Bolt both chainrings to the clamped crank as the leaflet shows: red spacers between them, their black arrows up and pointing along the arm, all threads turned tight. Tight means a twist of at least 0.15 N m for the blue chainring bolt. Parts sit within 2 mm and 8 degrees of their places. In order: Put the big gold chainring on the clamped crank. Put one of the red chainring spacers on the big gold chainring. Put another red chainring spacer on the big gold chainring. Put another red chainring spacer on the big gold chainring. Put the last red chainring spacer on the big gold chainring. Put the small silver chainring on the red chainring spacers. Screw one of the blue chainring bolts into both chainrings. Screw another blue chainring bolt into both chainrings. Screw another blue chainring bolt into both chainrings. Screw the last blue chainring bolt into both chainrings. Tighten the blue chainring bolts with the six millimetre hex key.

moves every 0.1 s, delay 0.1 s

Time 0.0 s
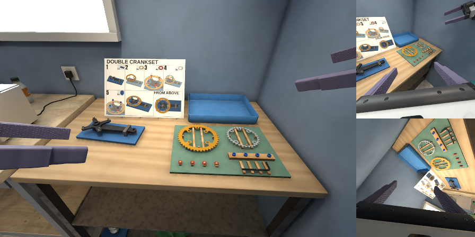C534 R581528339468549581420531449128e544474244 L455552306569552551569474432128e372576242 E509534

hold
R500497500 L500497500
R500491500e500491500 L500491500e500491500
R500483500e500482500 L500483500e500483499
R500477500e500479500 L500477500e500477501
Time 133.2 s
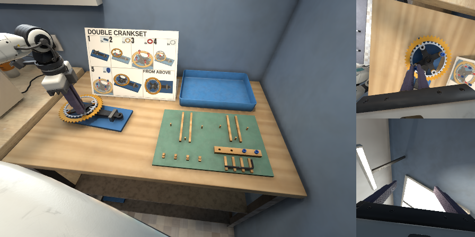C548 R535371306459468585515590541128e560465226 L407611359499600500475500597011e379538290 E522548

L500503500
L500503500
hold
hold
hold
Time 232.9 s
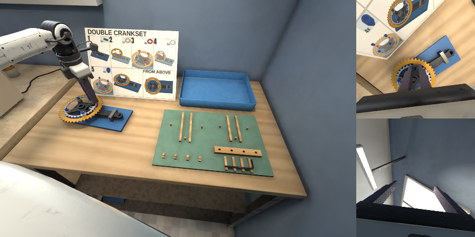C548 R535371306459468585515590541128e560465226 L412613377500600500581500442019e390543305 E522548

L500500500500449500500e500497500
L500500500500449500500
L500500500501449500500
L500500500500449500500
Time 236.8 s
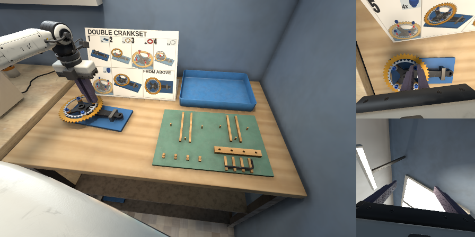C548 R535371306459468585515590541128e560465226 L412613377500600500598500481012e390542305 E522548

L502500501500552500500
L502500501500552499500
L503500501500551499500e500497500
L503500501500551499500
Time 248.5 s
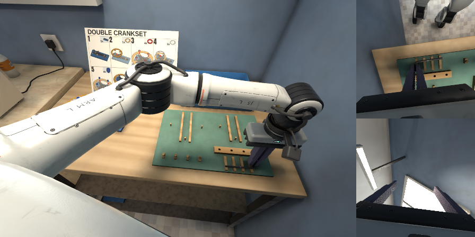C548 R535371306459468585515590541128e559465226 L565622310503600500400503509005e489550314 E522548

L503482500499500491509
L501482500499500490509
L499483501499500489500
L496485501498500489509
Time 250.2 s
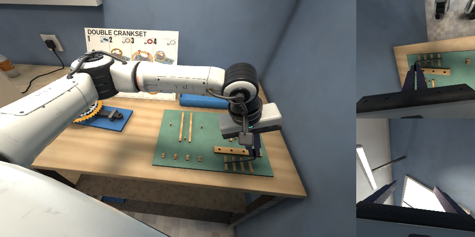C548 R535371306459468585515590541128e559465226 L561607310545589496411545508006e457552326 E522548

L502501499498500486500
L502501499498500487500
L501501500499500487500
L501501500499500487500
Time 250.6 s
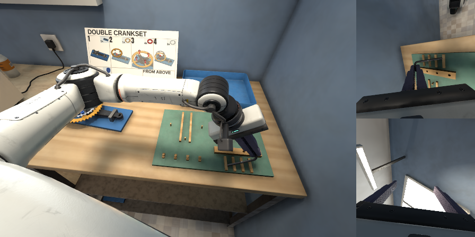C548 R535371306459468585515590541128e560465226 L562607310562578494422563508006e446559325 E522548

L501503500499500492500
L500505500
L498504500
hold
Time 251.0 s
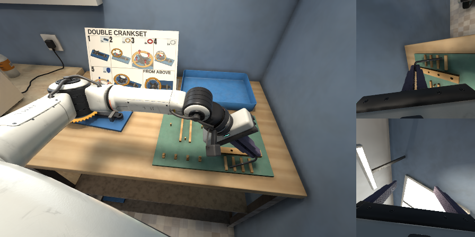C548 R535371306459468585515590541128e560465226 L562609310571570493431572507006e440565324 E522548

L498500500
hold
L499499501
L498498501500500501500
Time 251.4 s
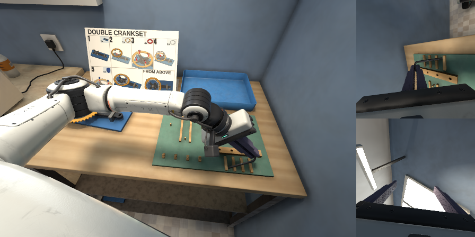C548 R535371306459468585515590541128e560465226 L562609310571570493431572507006e439565323 E522548

L496497500500500504500
L495496500501500506500
L494496500501500508509
L493495501501500510500
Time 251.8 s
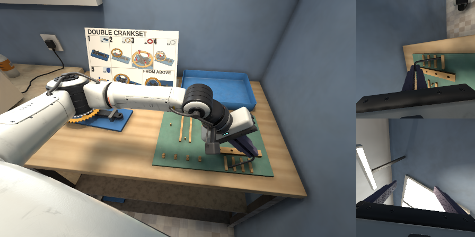C548 R535371306459468585515590541128e560465226 L560608310568573494427568507006e440562324 E522548

L492495501501500512500
L491495501501500513500e518478505
L491496501501500514500
L490496501501500515500
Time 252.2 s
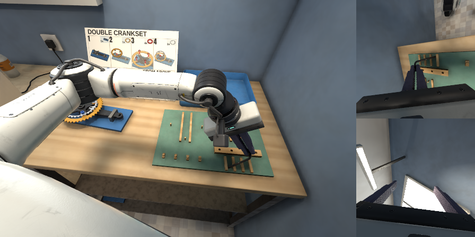C548 R535371306459468585515590541128e560465226 L556606311554584495416554508006e446554327 E522548

L489496501501500515500
L489497501502500515500
L489498501502500515500
L489498501502500514500
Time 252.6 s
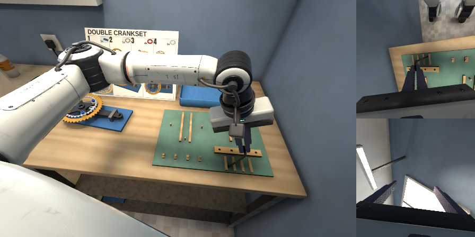C548 R535371306459468585515590541128e560465226 L552604311533594497406534509006e456546327 E522548

L490499501501500513500
L492499501501500512509
L492500501501500510500
L493500501502500509500
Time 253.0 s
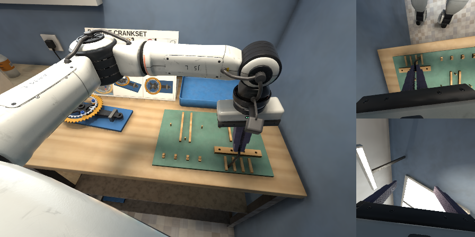C548 R535371306459468585515590541128e560465226 L547603312513599498401514509006e465541326 E522548

L494500500501500507500
L496500500501500506500
L498500500500500504500
L499500500500500502500
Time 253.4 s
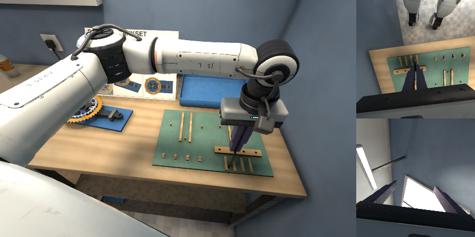C548 R535371306459468585515590541128e560465226 L545603312502600500400502510006e470538324 E522548

L499500500
hold
hold
L500501500
L500503501
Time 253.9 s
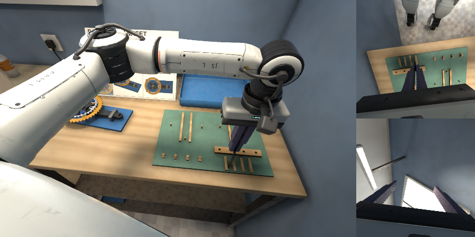C548 R535371306459468585515590541128e560465226 L544603312500600500400500510006e470538324 E522548

L501503501
L501503501
L501502500
L501501500
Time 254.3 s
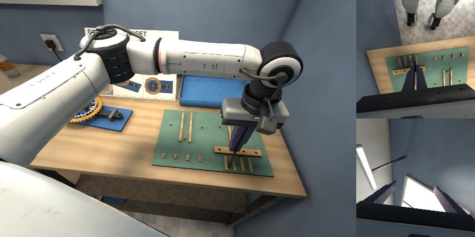C548 R535371306459468585515590541128e560465226 L545604312500600500400500510006e471539324 E522548

hold
hold
L500501500500500500495
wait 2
L500498500
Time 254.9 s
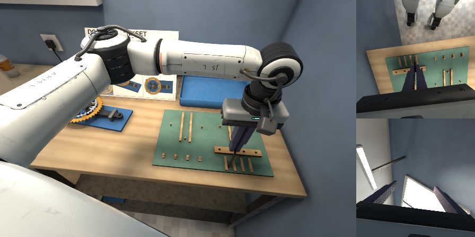C548 R535371306459468585515590541128e560465226 L545604312500600500400500510006e471539324 E522548

L500490500
L499479501
L494467502
L489460505500499500500
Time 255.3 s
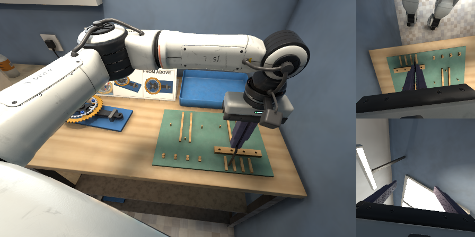C548 R535371306459468585515590541128e559465226 L544598312500600500400500510004e471536324 E522548

L482466507500494501500
L477476509499488501500
L472484511499485500500
L468490513500483500500
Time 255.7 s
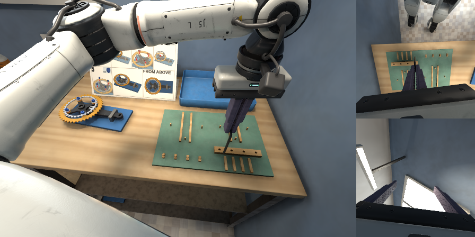C548 R535371306459468585515590541128e559465226 L536584316500600500400500497004e464529325 E522548

L464496514500482501500
L461499515500482501500
L460500516500482500500
L460500517500482500500
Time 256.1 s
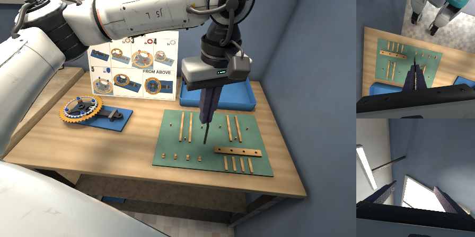C548 R535371306459468585515590541128e560465226 L519582322500600501405500470004e448529327 E522548

L460500516499482501500
L459500516499482501500
L459500516500483501500
L460500516500483501500e463499490
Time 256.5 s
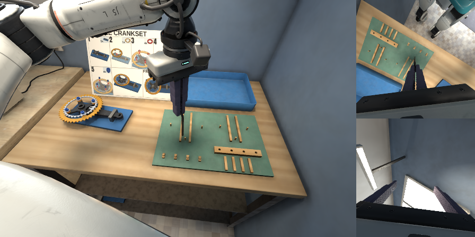C548 R535371306459468585515590541128e560465226 L501582330500600500417500445004e430530326 E522548

L460500516500482500500
L460499516500482500500
L459499517500482501500
L459500517500482501500
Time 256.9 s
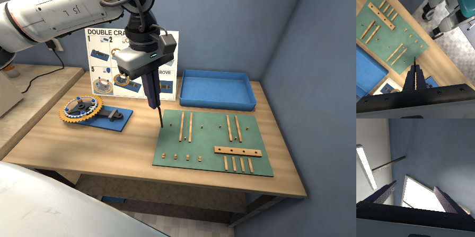C548 R535371306459468585515590541128e560465226 L483582337500600500435500424004e414531321 E522548

L460500516500482500500
L460500516500482500500
L459500516500482501500
L459500517500482501500
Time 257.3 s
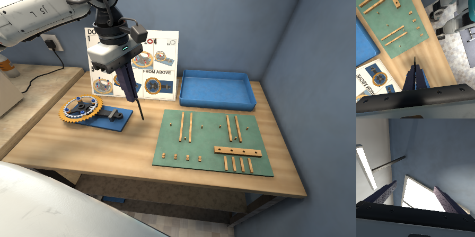C548 R535371306459468585515590541128e560465226 L467582343500600500456500410004e401533314 E522548

L460500517501482501500
L460500516501482500500
L459499516500482500500
L459499516500482501500
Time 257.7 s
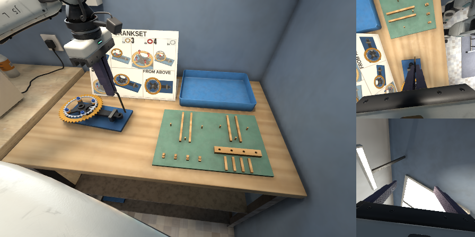C548 R535371306459468585515590541128e560465226 L447582352500600500486500401004e392535306 E522548

L460500516500482501500
L460500516501482500500
L460500516501482500500
L459500517500482501500e494497493
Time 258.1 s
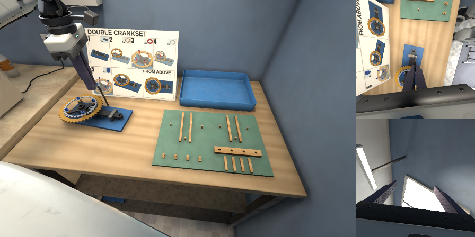C548 R535371306459468585515590541128e560465226 L429582359500600500514500401004e387536301 E522548

L460500517500482501500
L460499516501482501500
L459500516501482501500
L459500516501482500500
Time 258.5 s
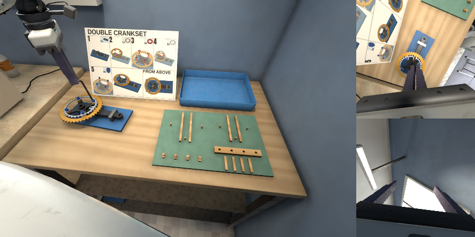C548 R535371306459468585515590541128e559465226 L410582366500600500542500409004e385535299 E522548

L460500516500482501500
L462500516500483501500
L470504513501483501500
L479508509501483501500
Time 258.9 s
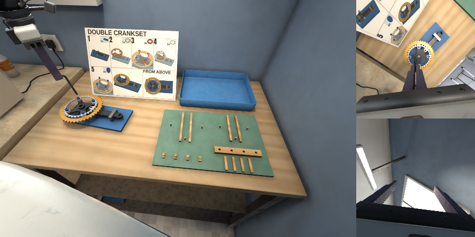C548 R535371306459468585515590541128e559465226 L393582373501600499565499424004e386534301 E522548

L489509505501486501500
L496508502500490501500
L500505501500495500500
L501503501
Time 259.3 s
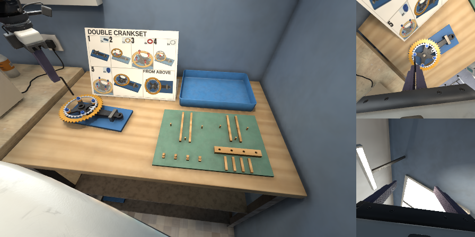C548 R535371306459468585515590541128e559465226 L389586375499600500578500438004e387535302 E522548

L500502500
L500502499
hold
hold
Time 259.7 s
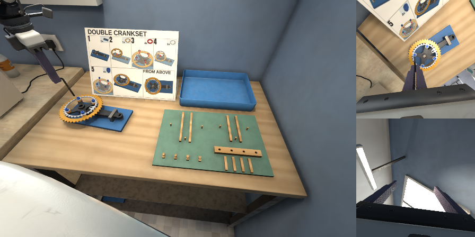C548 R535371306459468585515590541128e559465226 L389587375500600500578500438004e387535302 E522548

hold
L502503503
L504506505
L503507504
L502507502
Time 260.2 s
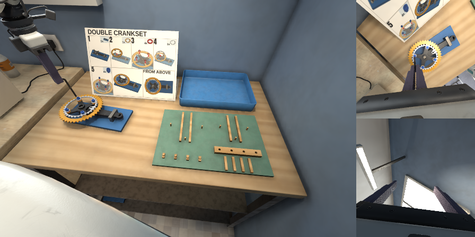C548 R535371306459468585515590541128e559465226 L390589376500600500578500438004e388536302 E522548

L501505501
L500503500
hold
L500501500
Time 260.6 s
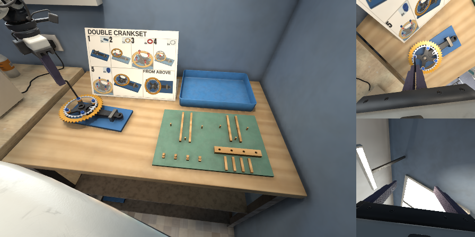C548 R535371306459468585515590541128e559465226 L390591376500600500578500438004e388536303 E522548

L500502500
L500502500
hold
hold
